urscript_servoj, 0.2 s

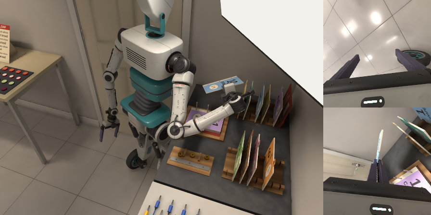R joints -44 24 77 127 -54 92 15, 241 -367 1060, 64 69 -35, -2 -44 -90, 4. L joints -24 20 -50 31 36 -16 -72, -181 327 393, -34 0 -94, 94 3 -34, 128. Torso joints 386. Base. Camera -707 -929 1860, 49 56 -67, 74 -67 -2
servoj([-0.7612, 0.4255, 1.3477, 2.2099, -0.9390, 1.6078, 0.2650]) # right
rq_move(248) # right
servoj([-0.4190, 0.3519, -0.8669, 0.5458, 0.6364, -0.2832, -1.2554]) # left
rq_move(0) # left
set_torso([0.386])
set_base([0.000, 0.000, 0.0000])

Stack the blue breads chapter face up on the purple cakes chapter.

servoj([-0.7761, 0.2908, 1.1988, 2.2521, -0.9977, 1.5805, 0.2592]) # right
rq_move(255) # right
servoj([-0.4186, 0.3517, -0.8675, 0.5446, 0.6384, -0.2827, -1.2570]) # left
set_base([0.000, 0.000, 0.0002])
